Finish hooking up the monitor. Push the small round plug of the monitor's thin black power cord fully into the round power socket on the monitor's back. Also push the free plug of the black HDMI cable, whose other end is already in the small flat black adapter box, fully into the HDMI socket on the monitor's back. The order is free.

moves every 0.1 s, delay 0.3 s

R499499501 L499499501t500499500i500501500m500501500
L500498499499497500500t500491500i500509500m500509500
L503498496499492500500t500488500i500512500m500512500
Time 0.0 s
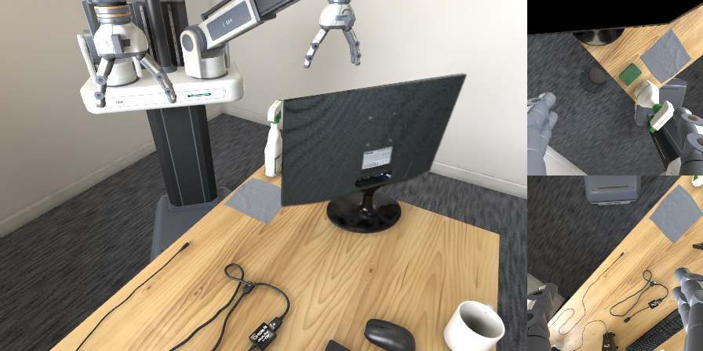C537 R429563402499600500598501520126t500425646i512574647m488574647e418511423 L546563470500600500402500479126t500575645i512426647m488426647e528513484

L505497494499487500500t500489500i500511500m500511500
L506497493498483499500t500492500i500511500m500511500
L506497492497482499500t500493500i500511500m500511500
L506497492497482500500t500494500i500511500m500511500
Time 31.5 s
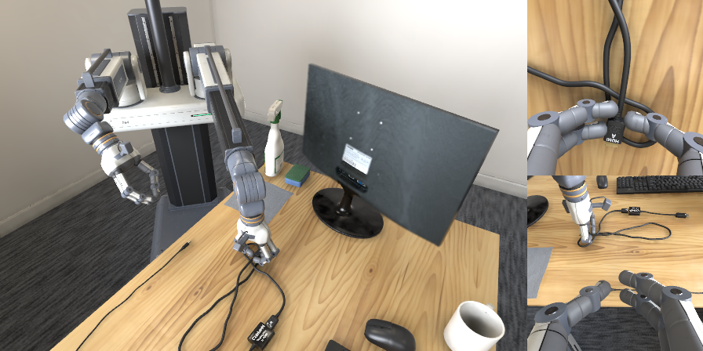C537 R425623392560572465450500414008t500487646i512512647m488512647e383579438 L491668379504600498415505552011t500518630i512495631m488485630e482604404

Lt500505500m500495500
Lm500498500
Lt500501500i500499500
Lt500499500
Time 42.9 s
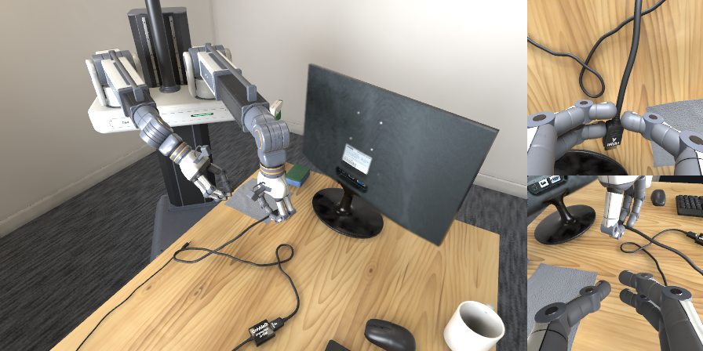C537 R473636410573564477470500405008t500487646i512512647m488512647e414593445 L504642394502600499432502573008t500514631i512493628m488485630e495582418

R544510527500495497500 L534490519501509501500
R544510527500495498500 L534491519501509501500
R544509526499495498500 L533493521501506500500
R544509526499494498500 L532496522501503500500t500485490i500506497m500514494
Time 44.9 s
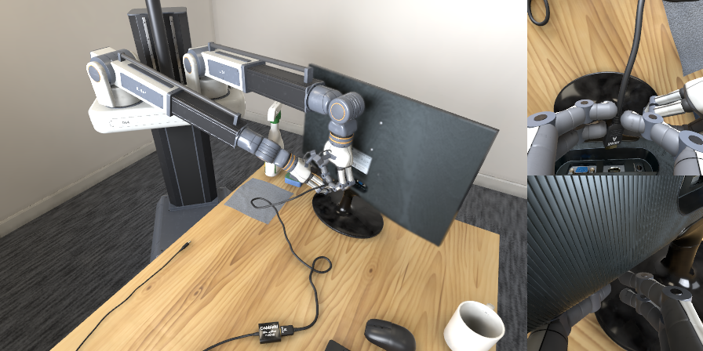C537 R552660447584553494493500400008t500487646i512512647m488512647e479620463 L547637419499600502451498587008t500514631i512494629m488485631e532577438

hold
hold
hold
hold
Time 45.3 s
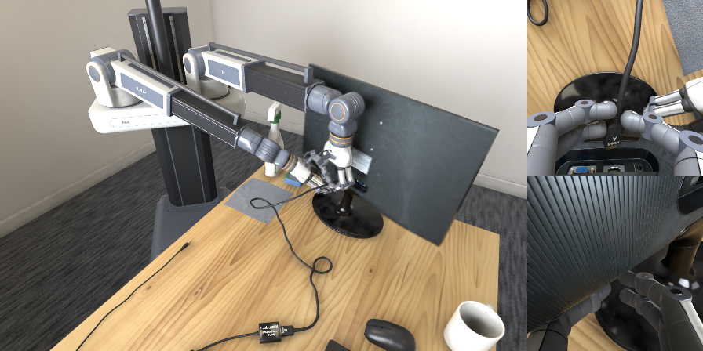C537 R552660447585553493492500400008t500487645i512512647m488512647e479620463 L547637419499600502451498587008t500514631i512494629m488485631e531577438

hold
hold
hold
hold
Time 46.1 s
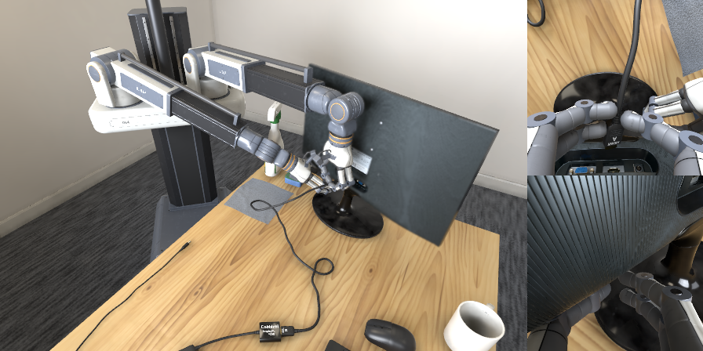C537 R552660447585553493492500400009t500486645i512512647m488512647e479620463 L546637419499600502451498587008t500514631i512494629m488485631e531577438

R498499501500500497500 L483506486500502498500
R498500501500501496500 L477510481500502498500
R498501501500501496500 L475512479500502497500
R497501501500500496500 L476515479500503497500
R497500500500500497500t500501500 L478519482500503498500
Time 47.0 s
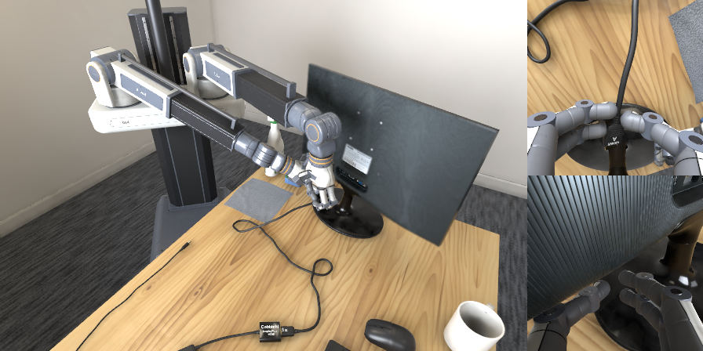C537 R551661447588546493492500400009t500486645i512512647m488512647e476624464 L534646407505600503455500589008t500514631i512494629m488485631e518585427

L497528497
L500524501
L500515502
L499508501
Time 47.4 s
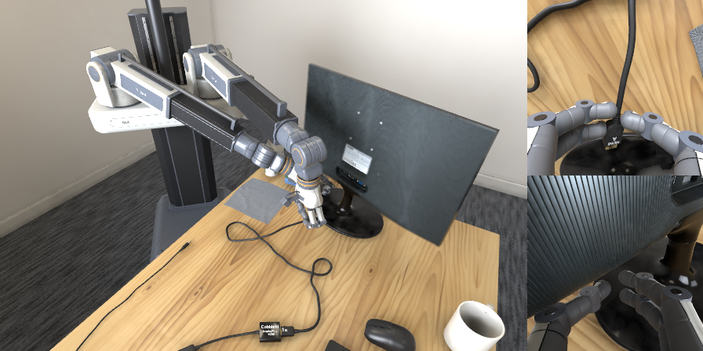C537 R551661447589546493492500400008t500486645i512512647m488512647e476624464 L528659403507600503458500591008t500514631i512494629m488485631e512596423

L499504501
L500502501
hold
hold
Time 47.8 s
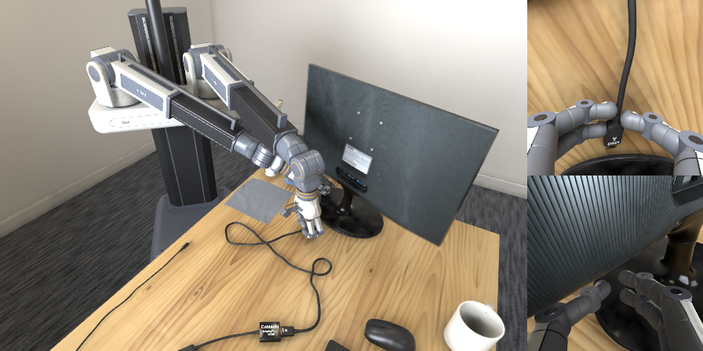C537 R551661447589546493492500400008t500486645i512512647m488512647e476624464 L528667403507600503458500591008t500514631i512494629m488485631e512603423

hold
L499499500
hold
L499500501
L499500501
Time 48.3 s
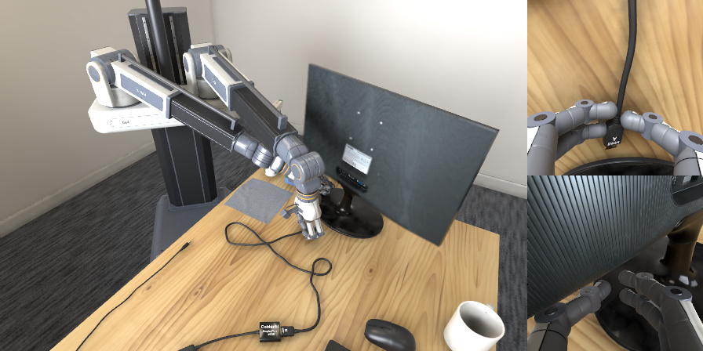C537 R551661447589546493492500400008t500486645i512512647m488512647e476624464 L528668403507600503458500591008t500514631i512494629m488485631e512604423

Lt500488491i500504498m500511495
Lt500495495i500497500m500505497
Lt500504498i500489502m500497499
Lt500508499i500486502m500494499
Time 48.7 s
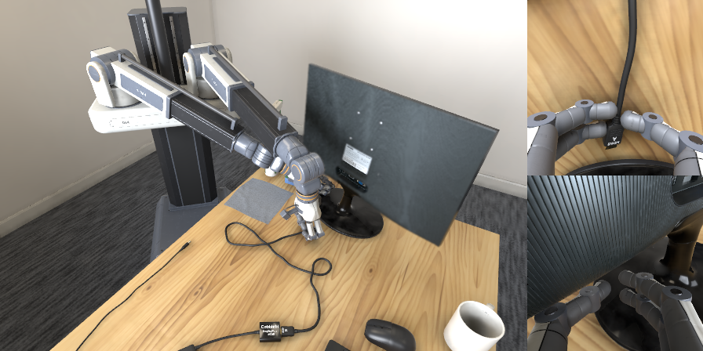C537 R551661447589546493492500400008t500486645i512512647m488512647e476624464 L528669403507600503458500591008t500514631i512494629m488485631e512605423

Lt500509501m500493500
Lt500505500
L499497501m500498500
L499496501
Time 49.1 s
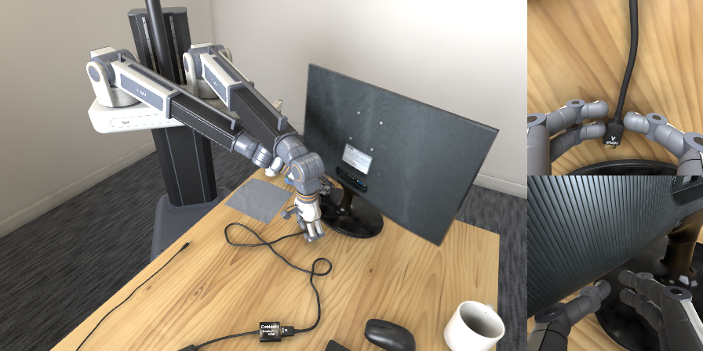C537 R551661447589546493492500400008t500486645i512512647m488512647e476624464 L528669403507600503458500591019t500519630i512483630m488482630e512605423

Lm500501500
hold
hold
L499499500
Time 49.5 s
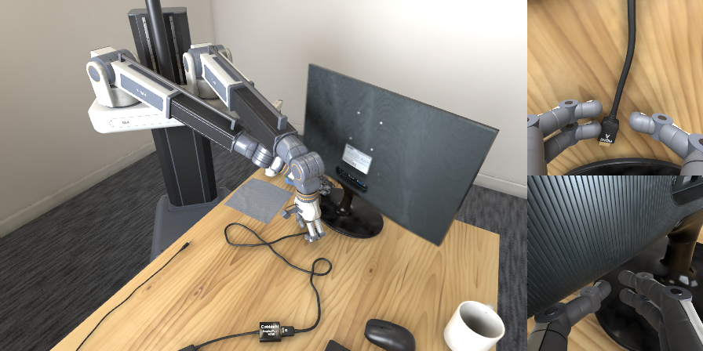C537 R551661447589546493492500400008t500486645i512512647m488512647e476624464 L528669403507600503458500591026t500522630i512479631m488479630e512604423

L499500500
L499500501
L499500501
L499500501
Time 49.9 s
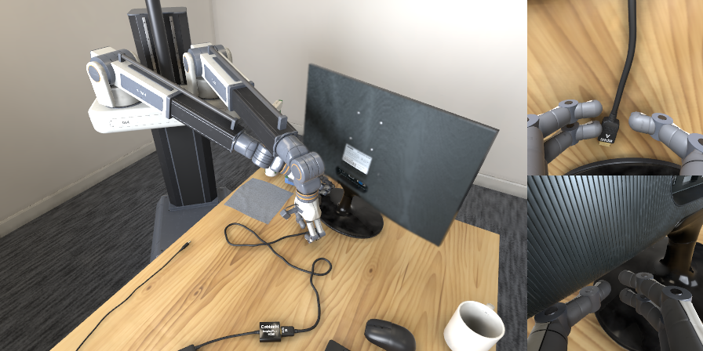C537 R551661447589546493492500400008t500486645i512512647m488512647e476624464 L528669402507600503458500591025t500522630i512479631m488480630e512604423

L499501501
hold
hold
hold
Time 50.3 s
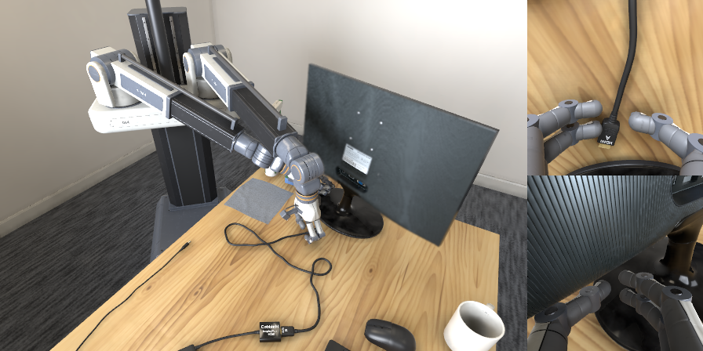C537 R551661447589546493492500400008t500486645i512512647m488512647e476624464 L528669403507600503458500591025t500522630i512479631m488480630e512605423

L500498500500505500500
L501497501500511501500
L502497501500515502500
L502498501499516503500
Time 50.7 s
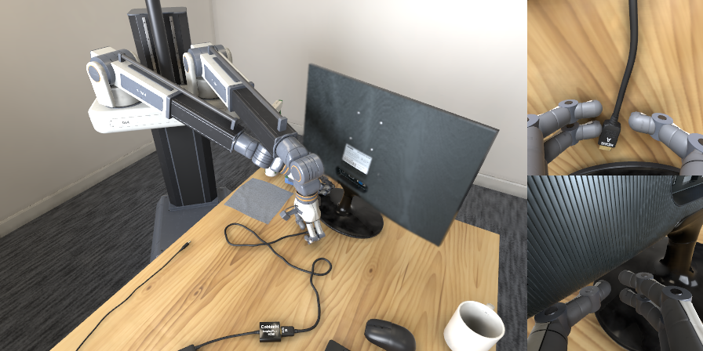C537 R551661447589546493492500400008t500486645i512512647m488512647e476624464 L528670403507600503459500591025t500522630i512479631m488479630e512605423

L502499501499515503500
L502499501500514502500
L500498501500509501500
L499498501
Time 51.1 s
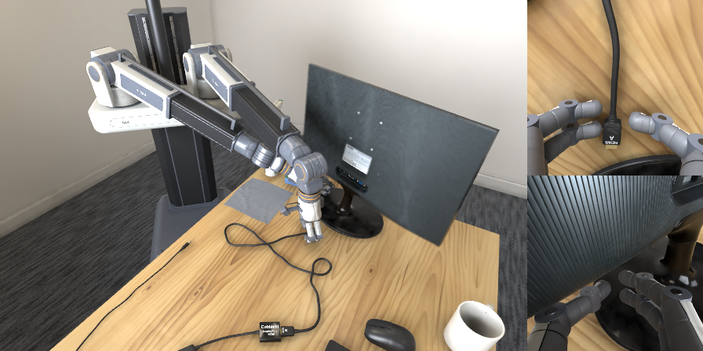C537 R551661447589546493492500400008t500486645i512512647m488512647e476624464 L529670403505600501479500598025t500522630i512479631m488480630e514605424

hold
hold
hold
L500499500
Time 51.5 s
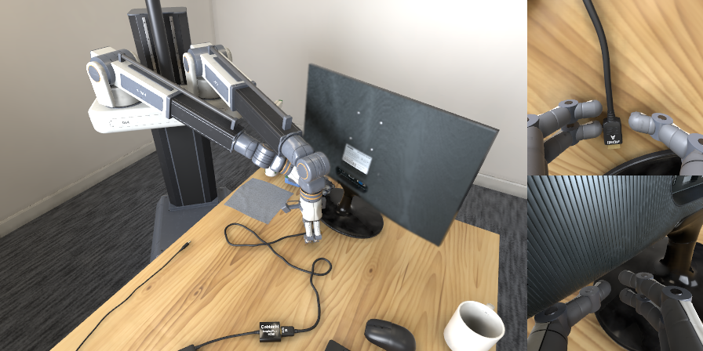C537 R551661447589546493492500400008t500486645i512512647m488512647e476624464 L530670403503600501490500599025t500522630i512479631m488480630e515605424

L500500500
L500501500
hold
L499500501
L499500501t500495500i500505500m500505500
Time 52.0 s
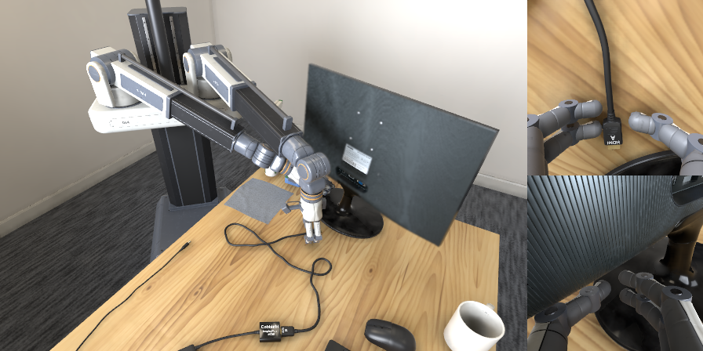C537 R551661447589546493492500400008t500486645i512512647m488512647e476624464 L530670403503600501490500599025t500522630i512479631m488480630e516605424

hold
hold
L499500501t500498499i500501500m500502499
Lt500493496i500505498m500506497
Lt500488492i500509495m500511494
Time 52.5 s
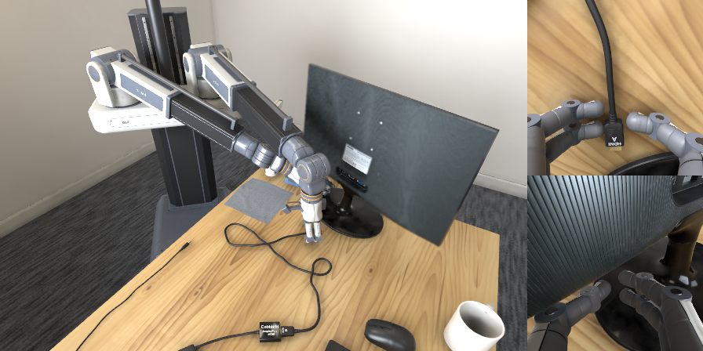C537 R551661447589546493492500400008t500486645i512512647m488512647e476624464 L530671403503600500490500599019t500519629i512483630m488483630e516606424

L500500500t500487492i500510495m500511494
Lt500488493i500509496m500512495
Lt500487493i500509496
L499500500m500512495
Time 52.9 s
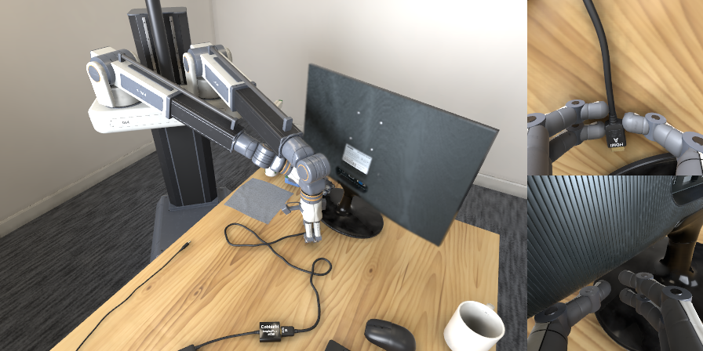C537 R551661447589546493492500400008t500486645i512512647m488512647e476624464 L530671403503600501490500599013t500516628i512487629m488484629e516606424

Lt500486492i500509496m500513495
hold
hold
L499500501
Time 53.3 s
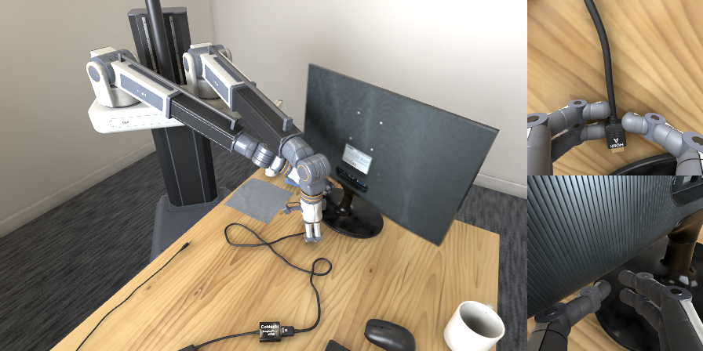C537 R551661448589546493492500400008t500486645i512512647m488512647e476624464 L530671403503600501490500599011t500515628i512488628m488485629e516606424

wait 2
L499490501
L500482501500499500500
R499498500 L502473503501496500500t500485491i500510495m500514494
L504468506501493500500
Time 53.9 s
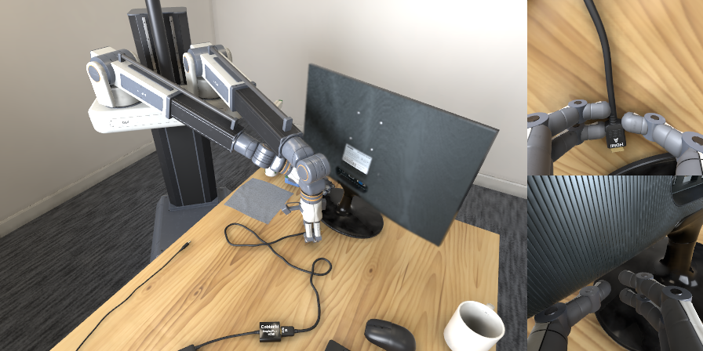C537 R551661447589546493492500400008t500486645i512512647m488512647e476624464 L530671403503600501490500599011t500515628i512488629m488485629e516606424

L505465508502491500500
L506466509502490500500
L509468511502489500500
L512470513502489500500
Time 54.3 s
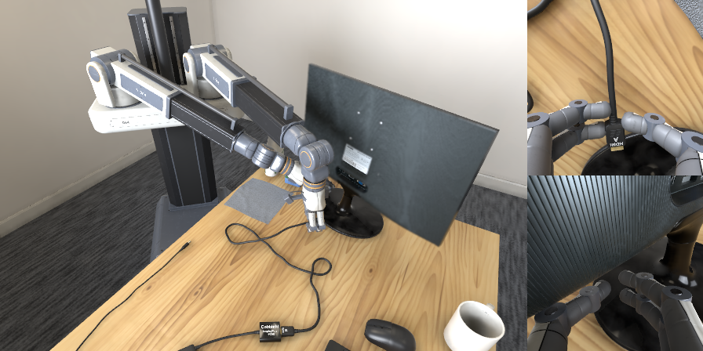C537 R551661447589546493492500400008t500486645i512512647m488512647e476624464 L531659404503600502483498598011t500515629i512488629m488485630e516598425

L514473514502490500500
L517475515502491500500
L519481518502493500500
L520487519501496500500
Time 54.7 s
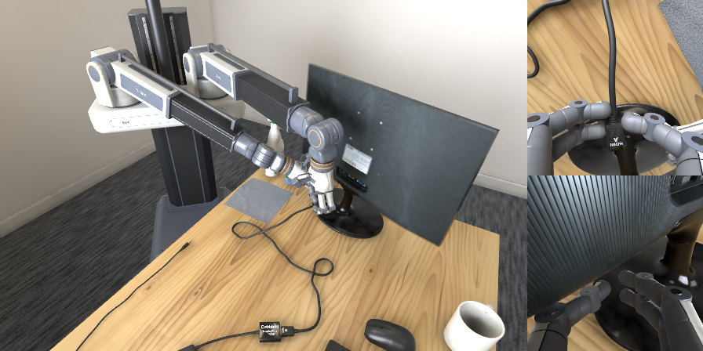C537 R551661447589546493492500400008t500486645i512512647m488512647e476624464 L536647409502600505467496594011t500515629i512488629m488485630e520587427

L519492518
L515494515
L508496509
hold
